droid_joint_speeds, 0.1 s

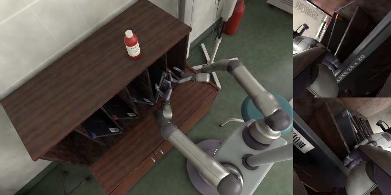R joints 24 78 64 109 67 82, 725 -208 214, 94 5 35, 6 95 -31, 42, tips 16 23 137, 25 81 138, 6 81 138, -15 82 134. L joints 0 90 58 127 59 74, 731 -66 211, 93 -16 34, 5 95 31, 41, tips 16 -23 136, 25 -80 138, 6 -81 138, -15 -85 134. Camera 217 386 1416, 38 -23 -90, -71 -69 -12

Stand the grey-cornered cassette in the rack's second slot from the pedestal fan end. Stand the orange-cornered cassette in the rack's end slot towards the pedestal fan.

[0.15, -0.20, 0.75, 0.05, 0.26, -0.53, 0.61, 0.000, 0.000, 0.000, 0.000, 0.000, 0.000, 0.000, 0.000, 0.000, 0.000, 0.000, 0.000, 0.06, -0.20, 0.87, 0.19, 0.44, -0.55, 0.62, 0.000, 0.000, 0.000, -0.001, -0.011, -0.005, 0.000, 0.000, 0.000, 0.000, 0.000, 0.000]
